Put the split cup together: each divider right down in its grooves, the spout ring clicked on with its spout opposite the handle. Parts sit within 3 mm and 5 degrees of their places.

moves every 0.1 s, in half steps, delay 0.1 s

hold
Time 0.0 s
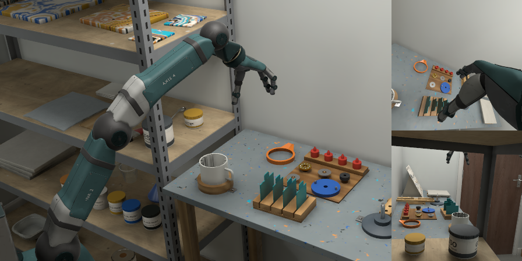C528 R520685643500600501588500548096t515488623i524605624m506606625e429677588

hold
Ri501500500
Ri502500500m501500500
Rm502500500
Rm502500500
hold
Ri501500500
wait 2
R497506503502504504500
R494514508504508508500
R489526514506514515500
R482538522508522522500
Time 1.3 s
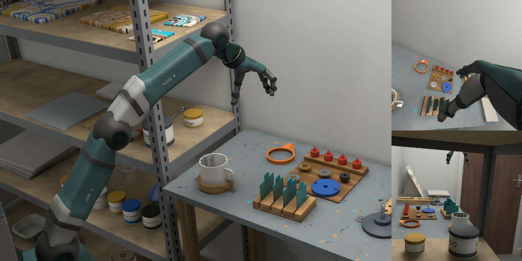C528 R519687644497600502589502545096t515488623i524605624m506606625e429677588

R476552529510530529500
R470564537511538534500
R463572542510546539500
R460578545506550541500
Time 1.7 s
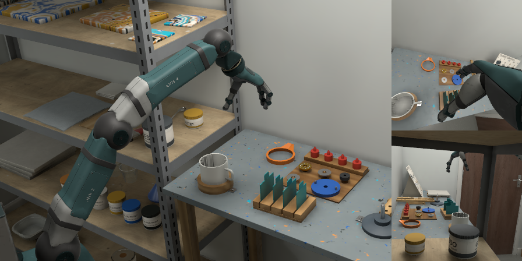C528 R513697650478597511595518526096t515488623i524605624m506606625e429678591

R459580547501552540500
R458582548498554537500
R458580545495554535500
R459578544492552532500
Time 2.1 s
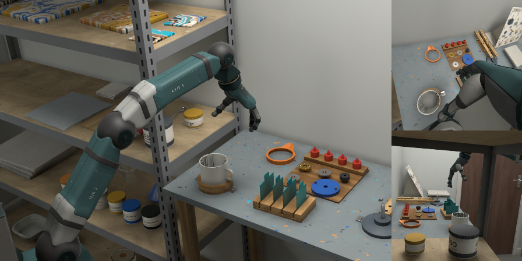C528 R504714660459587526589545490096t515488623i524605624m506606625e430681596

R464568541490546525500
R469556534489538520500
R475542524491528514500
R485528516492518509500
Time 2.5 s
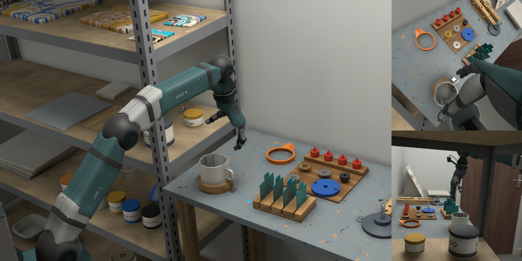C528 R496728669453581535570559459096t515488623i524605624m506606625e431686603

R491516508496510505500
R497506503499504502500
hold
hold
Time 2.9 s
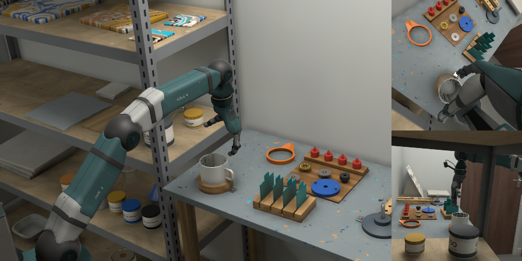C528 R493732672453580537563560451096t515488623i524605624m506606625e432688605

R500502500
R500516500
R500532500
R500548500
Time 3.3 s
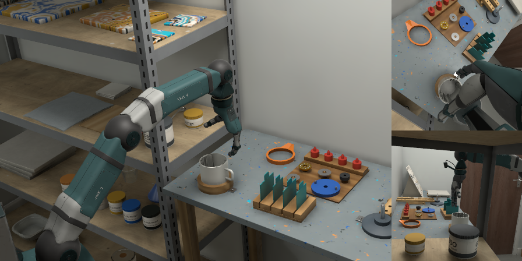C528 R493735672453580537563560451096t515488623i524605624m506606625e432688605

R498554499
R498546496500502500500
R496532492500504500500
R496516489500516500500
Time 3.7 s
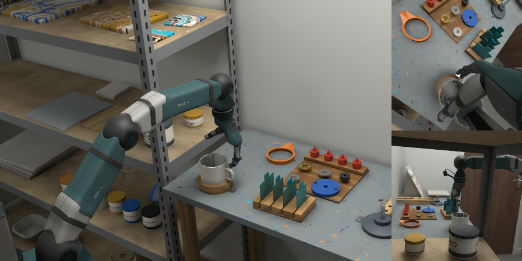C528 R493745671453580537562560450096t515488623i524605624m506606625e430686604

R498506490500530500500
R498500490501540498500
R497498487500544500500
R496498489500542500500
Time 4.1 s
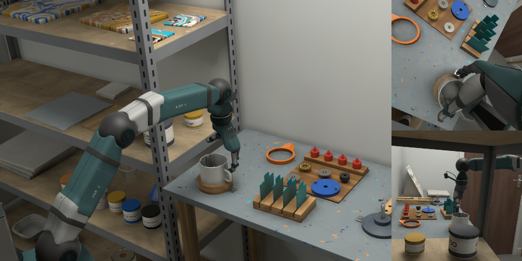C528 R493746670461580546552560440096t515488623i524605624m506606625e429684602

R498500490500536500500
R496500492500528500500
R497496495500520500500
R501486498500512500500
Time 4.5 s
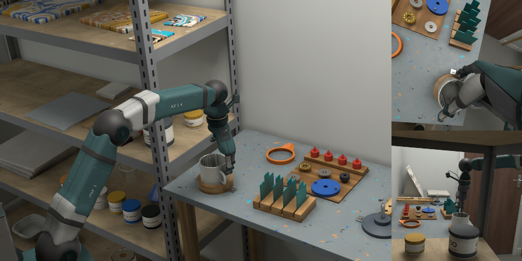C528 R493746668475580555533560427096t515488623i524605624m506606625e426681600

R506470502
R506452502
R504442501
R502448501
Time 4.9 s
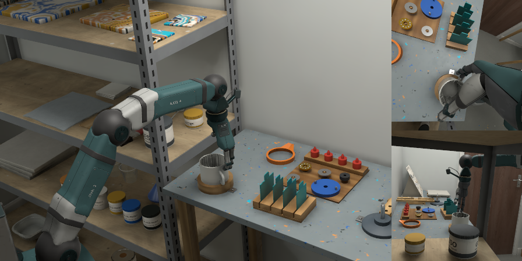C528 R494738668478580556530560426096t515488623i524605624m506606625e426681600

R502462501
R500480500
hold
hold
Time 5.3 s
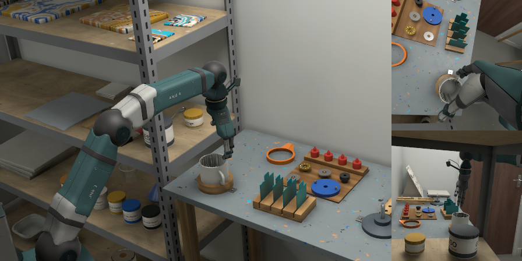C528 R494732668477580556530560426096t515488623i524605624m506606625e427681600

hold
R507496498500492500500
R512492495501482498500
R520494488501468498500
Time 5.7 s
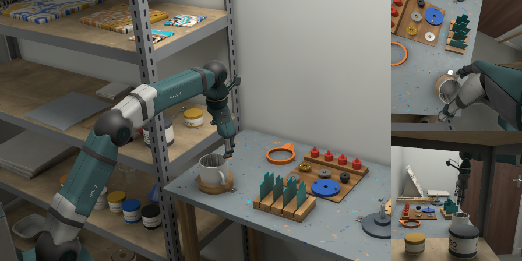C528 R495731668475580555533560428096t515488623i524605624m506606625e427682600

R527494483503458497500
R535498479502446494500
R541498479504436493500
R542498477501430493500
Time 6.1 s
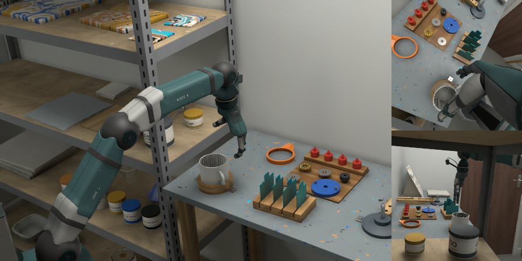C528 R500730664460580545558560445096t515488623i524605624m506606625e431684600

R542500477499428492500
R542500477500428490500
R539500478499428489500
R538506479498428490500
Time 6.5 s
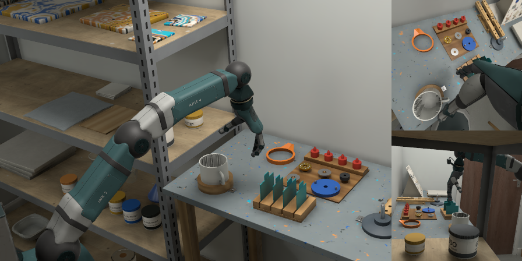C528 R510730657448584516583554488096t515488623i524605624m506606625e440693601

R538512479496428489500
R536516481496430489500
R531520481495434491500
R525524485495444491500
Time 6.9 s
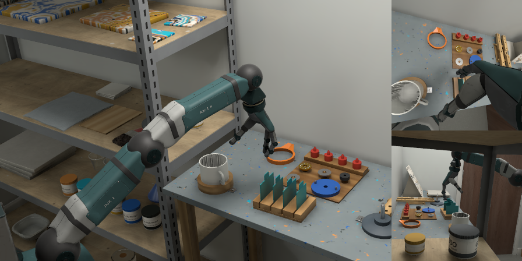C528 R517733653452587491584549525096t515488623i524605624m506606625e446700602

R521524486496454492500
R514518489497466495500
R511514493497478497500
R507508498
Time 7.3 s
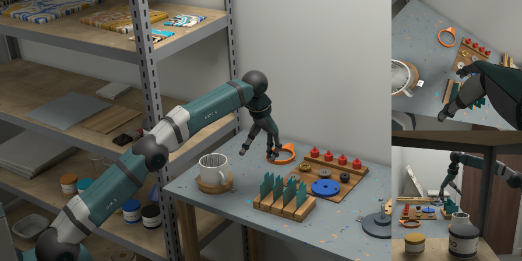C528 R521737649462589474574546549096t515488623i524605624m506606625e448703602

hold
R500500500501500498500
hold
R498498499500500500500
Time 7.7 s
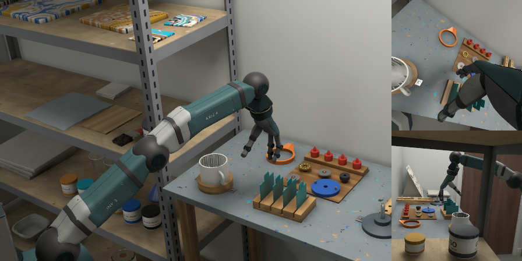C528 R522738649463589473574545550096t515488623i524605624m506606625e448703602

hold
hold
R500516500
R500536500
R500558500
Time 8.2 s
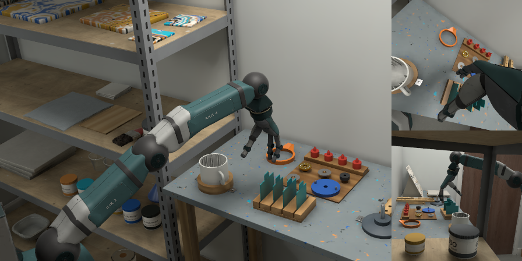C528 R522740649463589473573546550096t515488623i524605624m506606625e447701601

R499574502
R499578502
R498572499
R497552495
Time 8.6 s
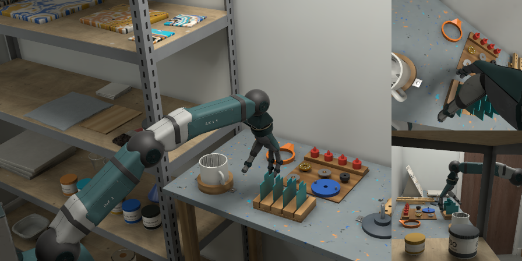C528 R521754649463589473573546550096t515488623i524605624m506606625e446698600

R493532489501498498500
R480514481498488499500
R469504472497476497500
R464500465495470496500
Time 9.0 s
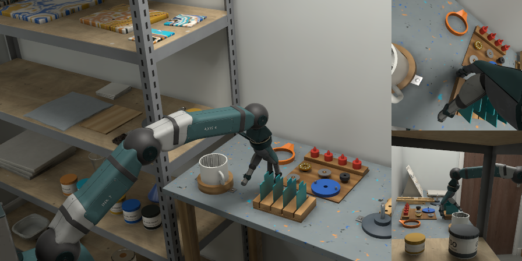C528 R519762646465589470571546554096t515488623i524605624m506608625e442692597

R463500460494466498500
R464500455494466498500
R465498454494466498500m500497501
R470498452494466498500
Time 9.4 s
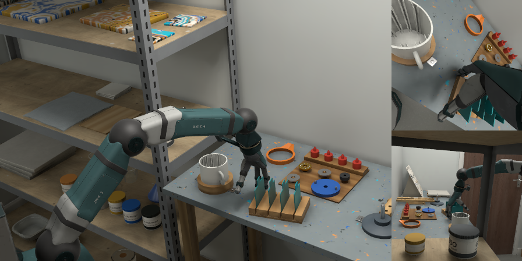C528 R511762637477588460557546568096t515488623i524605624m507608625e434682592

R474498453494468498500
R482498459494474498500m499496501
R487498469496480499500
R494500482497488500500m499496500
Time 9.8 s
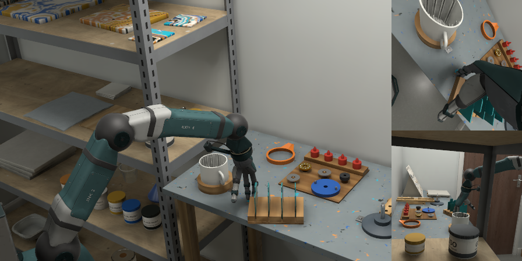C528 R507762629487587453543548577096t515488623i524605624m507607625e430678588

hold
hold
hold
R501488506
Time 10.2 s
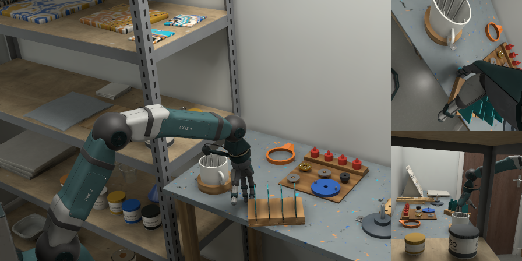C528 R506762627490587451539548578096t515488623i524605624m506605625e429677587

R501476511500498500500m500499500
R500458510
R501440506m500502500
R502424501
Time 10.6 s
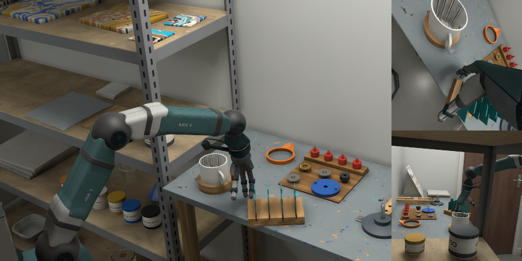C528 R506755628491587451538549579096t515488623i524605624m506604625e428676587

R503416500500504500500
R507418495505514497500
R514426493509524492500
R519442490514536489500
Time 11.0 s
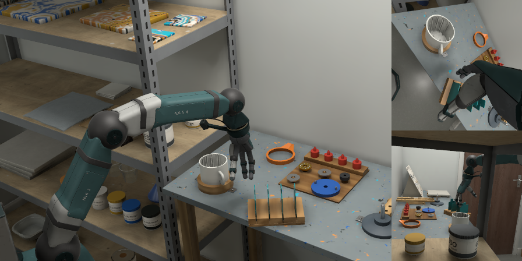C528 R507740628490588453542547578096t515488623i524605624m506606625e426675586

R523460488519546487500
R528476484524556483500
R532486483530560483500
R532494483534560481500
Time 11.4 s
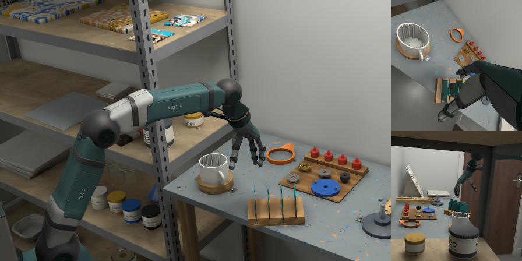C528 R512731627485594470569532565096t515488623i524605624m506606625e422672582

R531498481536560481500
R529500480538558482500
R529504480540554483500
R527512483540550486500
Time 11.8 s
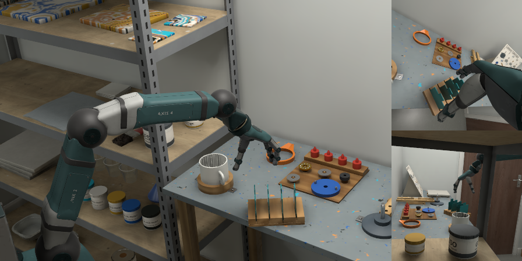C528 R519730624493600505596506528096t515488623i524605624m506606625e414667576

R524520483537544486500
R520532485533536488500
R514542489526526490500
R509542492515516494500
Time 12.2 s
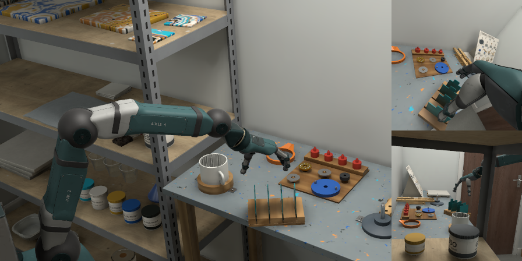C528 R524734622505596529600494501096t515488623i524605624m506606625e412666574

R505534494507508498500
R503520497
hold
hold
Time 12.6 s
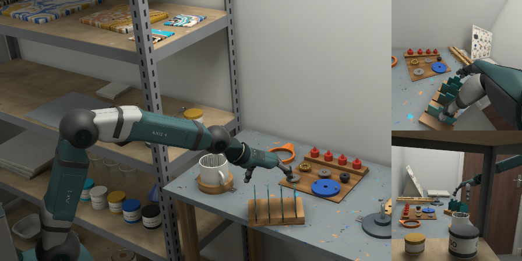C528 R526741621510593536599492492096t515488623i524605624m506606625e413667574

hold
Rt500511501i500485501m500488500
hold
Rt500514501i500487500m500488500
Rt500512500i500489500m500488500
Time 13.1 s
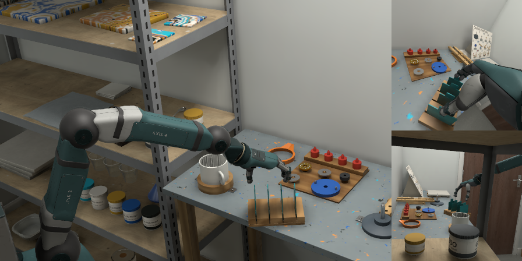C528 R526741621510593536599492492078t515500624i524590625m506594625e413667574

Rt500512500i500488500m500488500
Rt500512500i500488500m500488500
Rt500511500i500488500m500488500
Rt500510500i500488500m500488500
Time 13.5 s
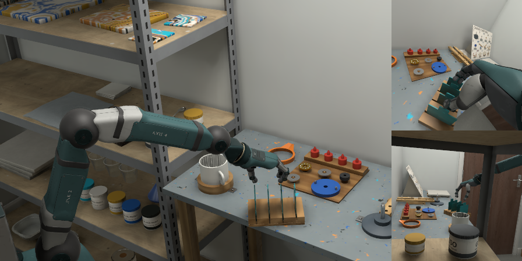C528 R526741621510593536599492493052t515512625i524578625m506581625e413667574

Rt500510500i500488500m500488500
Rt500510500i500488500m500488500
Rt500510500i500494500m500489500
Rt500510500i500496500m500494500
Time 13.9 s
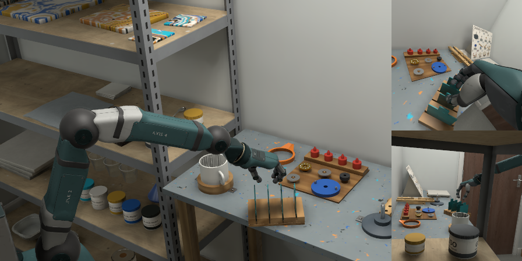C528 R526741621510593536599492493025t515524625i524563626m506566626e413667574

Rt500503499i499497499m500498499
Rt501514496i499491498m500493497
Rt500504499i500497499m500497499
Rt501514496i499494498m500493498
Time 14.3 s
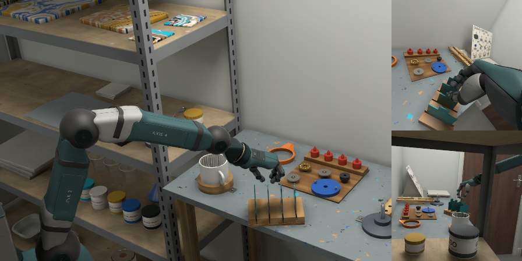C528 R526741621510593536599492493005t516537622i523556624m506558624e413667574

Rt499496502i500505501m500503502
hold
R498502499
R498506499t500497501
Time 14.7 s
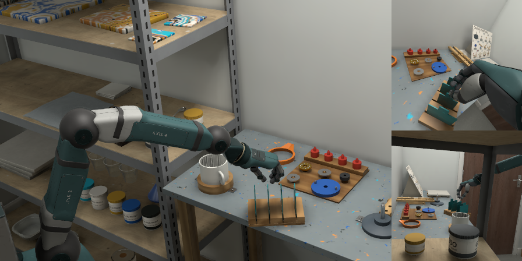C528 R526741621510593536599492493010t515535624i523559625m506560625e413667574

R500510500
R500514500
R500520500
R498526499
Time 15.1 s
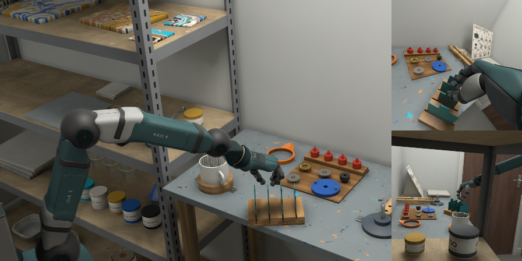C528 R526743621510593535599492493012t515533625i523560625m506560626e413667574

R500526500
R500522500
R500514500
hold
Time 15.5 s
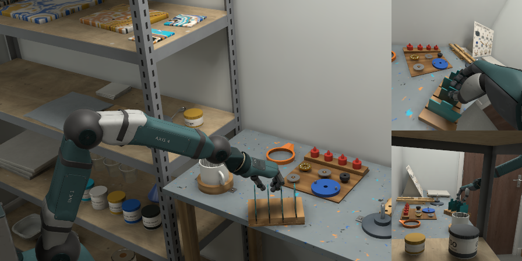C528 R526749621510593535599492493012t515533625i523560625m506560626e415668575

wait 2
Rt500506500i500496500m500495500
hold
Rt500506500i500495500m500494500
Rt500505500i500495500m500494500
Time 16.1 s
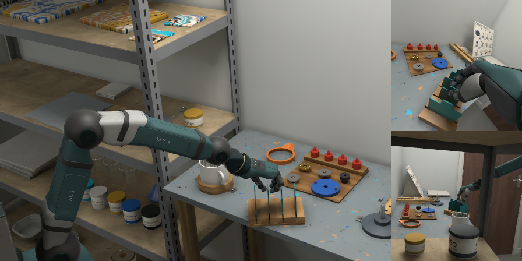C528 R526749621510593535599492492005t515537625i523558625m506557626e415668575

Rt500505500i500495500
Rt500502499i500497500m500499499
R500502500t501507498i500498499m500497498
Rt501512495i499497497m500495496
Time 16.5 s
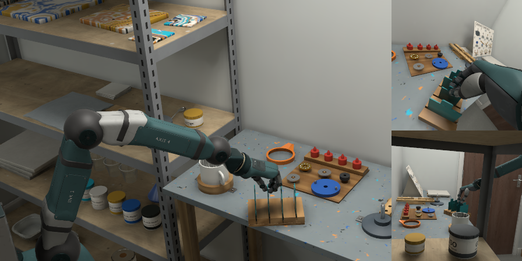C528 R526749621510593535599492492000t515539625i524554626m506553626e415668575

Rt501515494i499495497m500493496
hold
R500492500t501513495
R500478500i498494498
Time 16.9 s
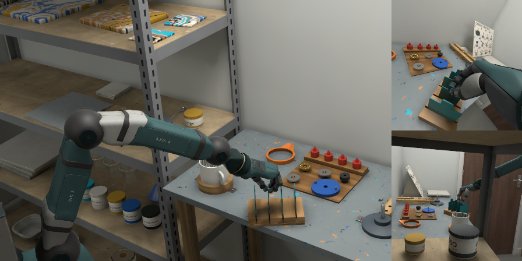C528 R526749621510593535599492493000t515541624i524554625m507554625e415668575

R500460500
R500446500
R499430502
R496414505
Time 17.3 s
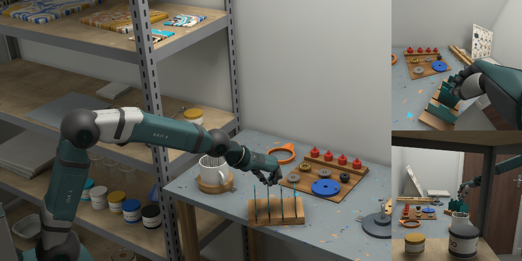C528 R525740621510593535599492492000t515541624i523554625m507553625e412666573

R487414513500496500500
R474426525500494500500
R460446542500490500500
R443466560500484500500
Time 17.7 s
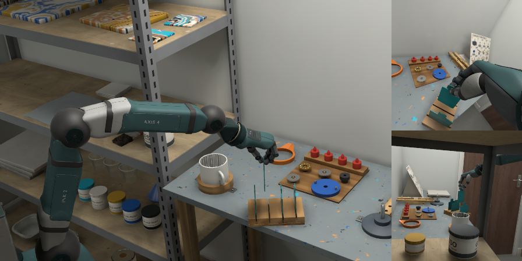C528 R523724624509593536600492495000t515541624i523554625m507553625e407665572

R429484574499480502500
R418494585499476502500
R413498591500474500500
R411500593500474500500
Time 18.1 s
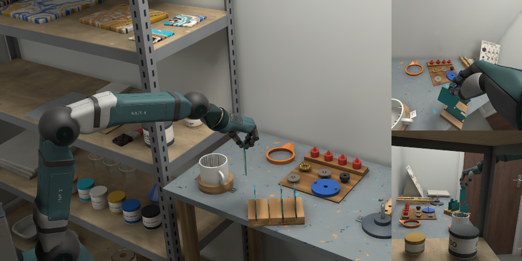C528 R509720638504593536599492508000t515541624i523554625m507553625e400663572

R413502591500474500500
R417504589500474500500
R424510580499478502500
R437520565500482503500
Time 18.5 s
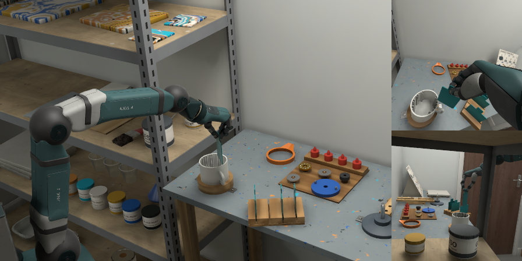C528 R491720656499594535596491527000t515541624i523554625m507553625e396662572

R456526547502488501500
R474528528
R487522513500496500500
R495510506
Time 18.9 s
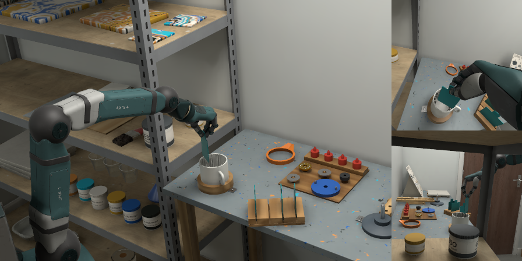C528 R481725666495593535593492535000t515541624i523554625m507553625e396663574

hold
hold
hold
R497502503497496497500
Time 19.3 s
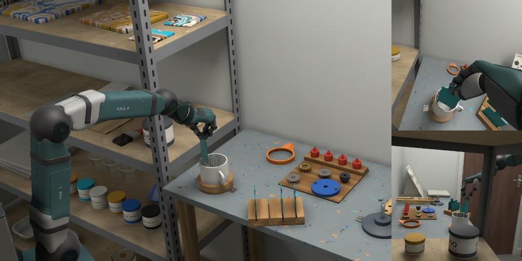C528 R480726666494594535593492536000t515541624i523554625m507553625e396663574

R498504506493492496500
R499508504494494498500
R499510502
R498516499
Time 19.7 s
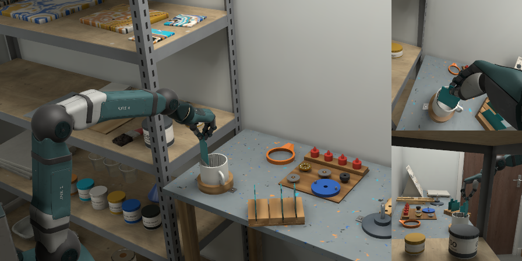C528 R480727667495595532591492540000t515541624i523554625m507553625e396663575

R500520500
R500516500
R500506500
hold
